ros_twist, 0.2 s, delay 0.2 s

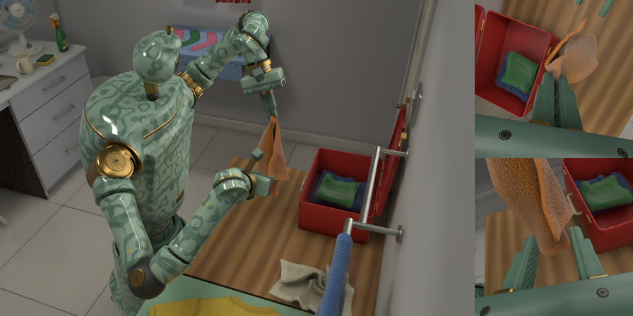R 487 -78 253, 13 86 -50, 99 -15 0, 36. L 476 42 384, 34 -20 -92, -94 -11 -33, 3. Base. Camera 752 -948 1026, -29 74 -61, 94 34 -4

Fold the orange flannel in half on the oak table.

right_twist: {linear: {x: 0.016, y: 0.057, z: -0.034}, angular: {x: 0.00, y: 0.00, z: 0.00}}
right_gripper: {position: 0.031}
left_twist: {linear: {x: 0.000, y: 0.000, z: 0.000}, angular: {x: 0.00, y: 0.00, z: 0.00}}
left_gripper: {position: 0.001}
cmd_vel: {linear: {x: 0.000, y: 0.000}, angular: {z: 0.00}}
